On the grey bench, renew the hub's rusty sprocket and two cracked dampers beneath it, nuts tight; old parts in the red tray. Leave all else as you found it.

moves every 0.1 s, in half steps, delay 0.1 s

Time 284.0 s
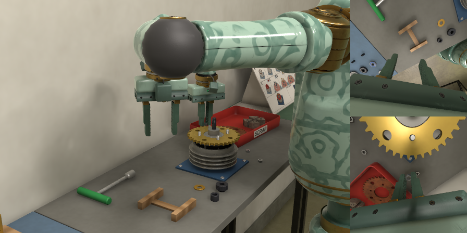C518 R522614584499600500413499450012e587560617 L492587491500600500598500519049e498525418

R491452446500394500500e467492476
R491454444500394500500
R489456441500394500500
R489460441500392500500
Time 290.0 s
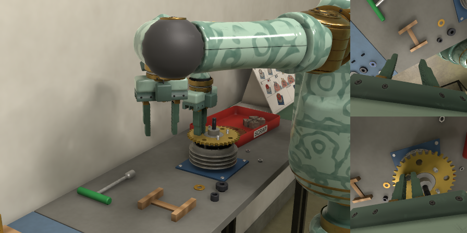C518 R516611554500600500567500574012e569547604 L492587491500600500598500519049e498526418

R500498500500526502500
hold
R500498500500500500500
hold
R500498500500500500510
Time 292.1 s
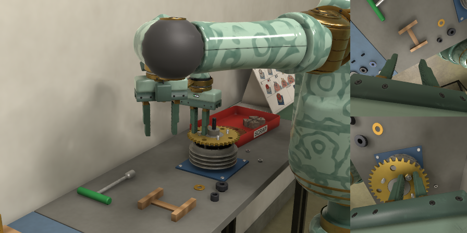C518 R516610554500600500409500541021e571557602 L492587491500600500598500519049e498526418

R502500500500380502500
R500498500502380500500
R500498498502382500500
R500500498500382500500e506524489
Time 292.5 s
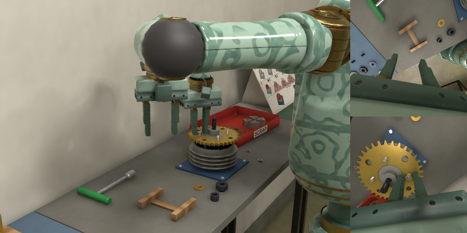C518 R516610554499600500410499457021e572561601 L492587491500600500598500519049e498526418

R500500500500380500500
R502500500500380500500
R502498500500382500500
R500498500500382500500e506522487
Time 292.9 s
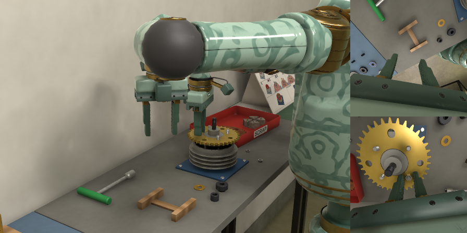C518 R516610554500600500465500406021e573565599 L492587491500600500598500519049e498526418

R500500500500382502500
R502500500500380502500
R502500498500380500500
R500498500502390500488
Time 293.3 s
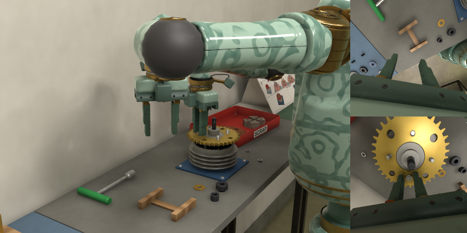C518 R516610554499600500558500419021e575570596 L492587491500600500598500519049e498526418

R500500500502430500500
R500500500500474500500
hold
R500500500500508500497
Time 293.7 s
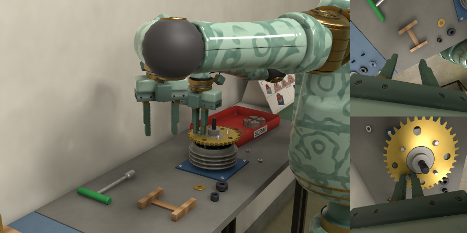C518 R516610554499600500586501450012e575571595 L492587491500600500598500519049e498526418

R500500500500548500497e500498502
R500500500500592500497
R500500500500614500505
R500500500500618500500e496484512
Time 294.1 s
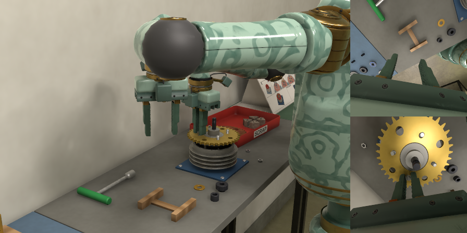C518 R516610554499600500556501417012e575570596 L492587491500600500598500519049e498526418

R500500500500618500500
R500500500500620500500
R500500500500620500500e496482510
R500500500500618500500
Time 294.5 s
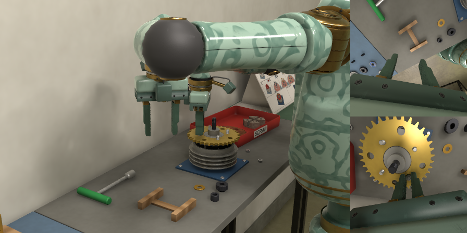C518 R516610554499600500473500404012e574566598 L492587491500600500598500519049e498526418

R500500500500618500500
R500500500500620500500
R500500500500620500500e495484507
R500500500500618500500
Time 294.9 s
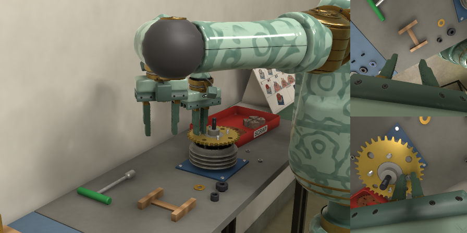C518 R516610554499600500409499460012e573562600 L492587491500600500598500519049e498526418

R500500500500618500500
R500500500500620500500
R500500500500620500500e495482505
R502500500500618500500
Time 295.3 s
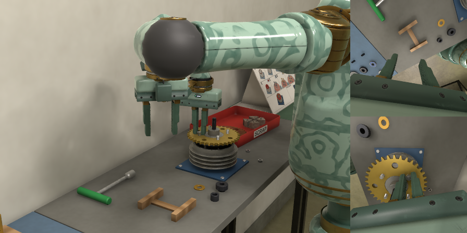C518 R516610554499600500410499544012e572558602 L492587491500600500598500519049e498526418

R502500500500618500500
R502500500500618500500
R502500498498620500500e495482503
R502500498498620500500
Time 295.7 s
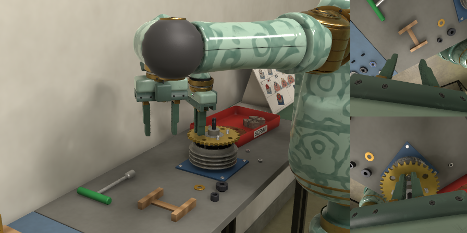C518 R516610554499600501476499597012e570553603 L492587491500600500598500519049e498526418

R502500498498618500500
R502498500500618500500
R502498498500620500500e494480501
R500498498500610500500
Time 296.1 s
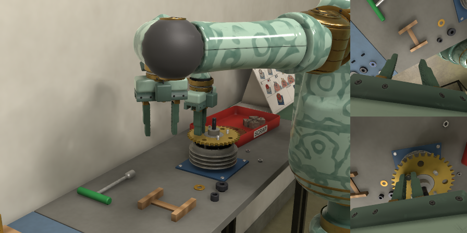C518 R516611554499600501559500581012e569548604 L492587491500600500598500519049e498526418

R500498500498570500500
R500498500498528500500
hold
hold
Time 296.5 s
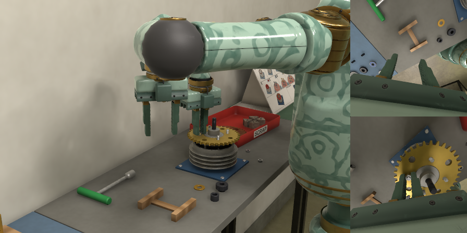C518 R516611554499600500587501549012e569546604 L492587491500600500598500519049e498526418

R500498500500498500510
R500498500500498500509
hold
hold
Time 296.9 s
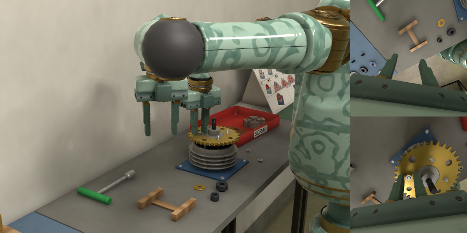C518 R516610554499600500587501550021e569546604 L492587491500600500598500519049e498526418

R502500500500492500500
R502500500500452500500
R502500498500408500500
R500500498500386500500
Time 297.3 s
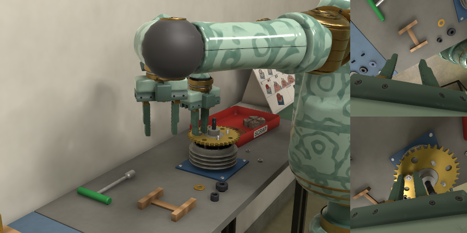C518 R516610554499600500573501569021e569547604 L492587491500600500598500519049e498526418

R500500500502382500500
R500500500502380502500e507528495
R502498500500380502500
R502500500500382500500
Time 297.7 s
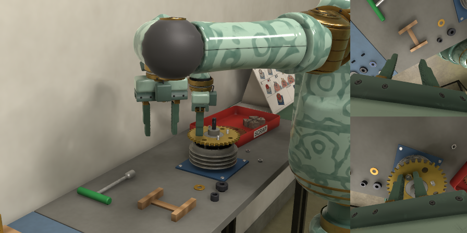C518 R516610554499600500494500600021e570551603 L492587491500600501598500519049e498526418

R500500500500382500500
R500500500502382500500
R502500500502382500500e505524493
R502498500500380500500
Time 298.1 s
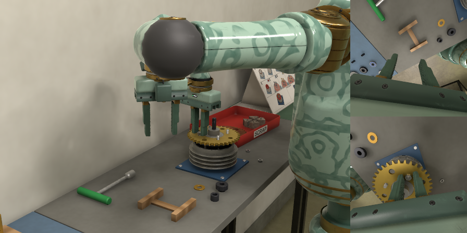C518 R516611554499600500420499560021e571556603 L492587491500600500598500519049e498526418

R500500500500380500500
R500500500500382500500
R500500498502382500500
R500498498500382502500e506524489
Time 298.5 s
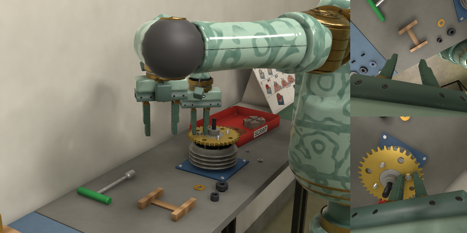C518 R516611554500600500403500477021e572560601 L492587491500600500598500519049e498526418

R502500500500382500500
R502500500500380500500
R500500500500380502500
R500500500500380502500e506522489
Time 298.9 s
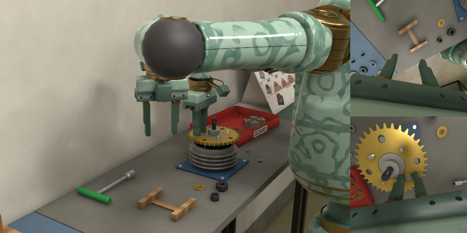C518 R516610554500600500455500411021e573564599 L492587491500600500598500519049e498526418

R500498500502382500500
R502498500502382500500
R502500500500382500500e506522487
R500500500500380500500
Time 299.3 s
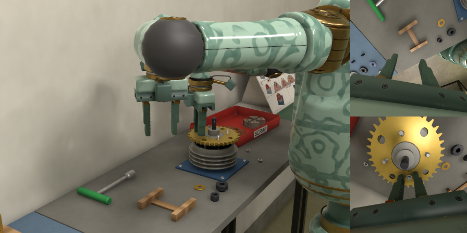C518 R516610554499600500539501408021e574568597 L492587491500600500598500519049e498526418

R500500500500388500488
R500500500500430500500
R502500500500474500500
hold
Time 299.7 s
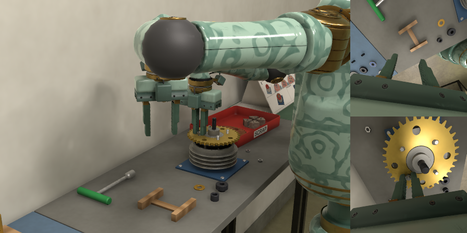C518 R516610554499600500586500449012e575572594 L492587491500600500598500519049e498526418

R500500500500508500500
R500500500500548500497
R500500500500592500497e497490508
R500500500500614500497
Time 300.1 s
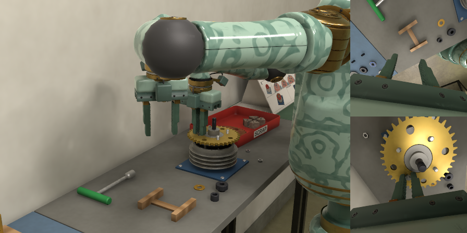C518 R516610554499600500573501431012e575571595 L492587491500600500598500519049e498526418

R500500500500620500505
R500500500500620500500e496484512
R500500500500620500500
R500500500500618500500
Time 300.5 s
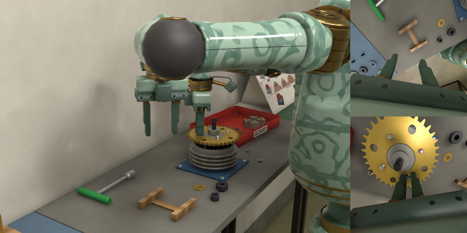C518 R516611554499600500494500400012e574567597 L492587491500600500598500519049e498526418

R500500500500618500500
R500500500500618500500e497484508
R500500500500620500500
R500500500500620500500
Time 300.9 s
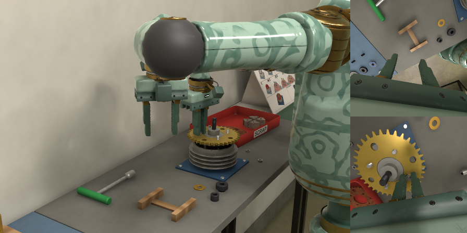C518 R516611554499600500420500440012e573563600 L492587491500600500598500519049e498526418

R500500500500620500500
R500500498500620500500e497484508
R500500498500618500500
R500500498500618500500
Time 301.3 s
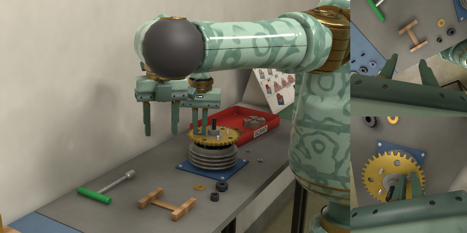C518 R516611554499600500403499523012e572559601 L492587491500600500598500519049e498526418

R500500498500620500500
R500500500500620500500e497484506
R500500500498618500500
R500500500500618500500
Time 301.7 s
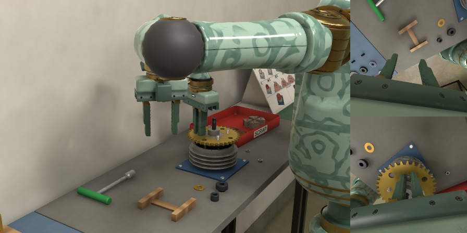C518 R516611554499600500456499590012e571555603 L492587491500600500598500519049e498526418

R500498500500618500500
R500498500500620500500
R500498498500620500500e497482504
R500498498500618500500
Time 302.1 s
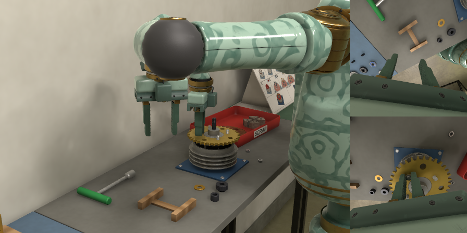C518 R516611554499600500540500592012e570550604 L492587491500600500598500519049e498526418

R500498498500610500500
R500498500500570500500
R500498500500526500500
hold
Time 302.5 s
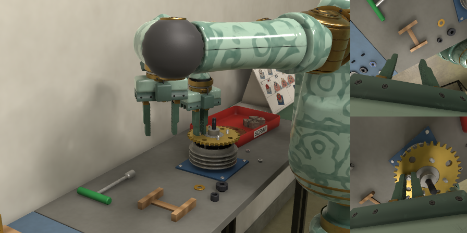C518 R516611554499600500587500550012e569546604 L492587491500600500598500519049e498526418

hold
R500498500500500500510
R500498500500500500509
hold
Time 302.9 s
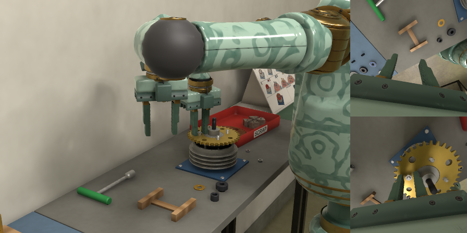C518 R516611554499600500587500549022e569546604 L492587491500600500598500519049e498526418

hold
R502500500500492500500
R502500500500452502500
R502500500500408502500
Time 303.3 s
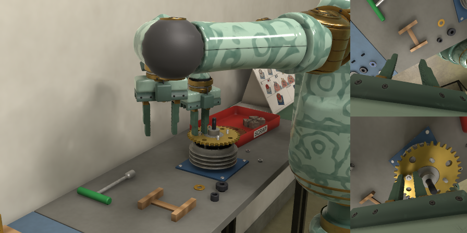C518 R516611554500600500586500551021e569546604 L492587491500600500598500519049e498526418

R500500500500386500500
R500500500500380500500
R500500498500380500500e507528495
R502498500502382500500
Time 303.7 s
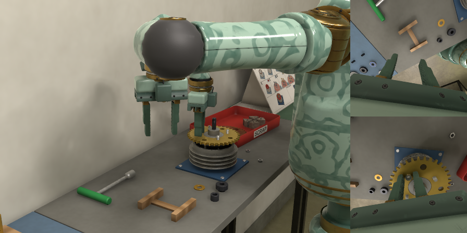C518 R516611554499600500516500599021e570550604 L492587491500600500598500519049e498526418

R502500500502382500500
R500500500500380500500
R500500500500382500500
R502500500500380500500e507526493
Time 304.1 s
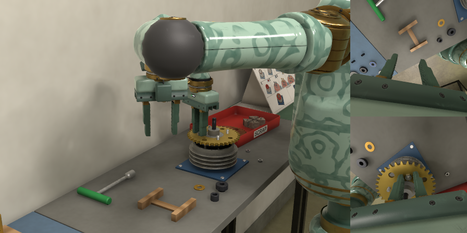C518 R516611554499600500444500583021e571555603 L492587491500600500598500519049e498526418

R502498500500382502500
R500500498500382502500
R500500498502382500500
R500500500502382500500
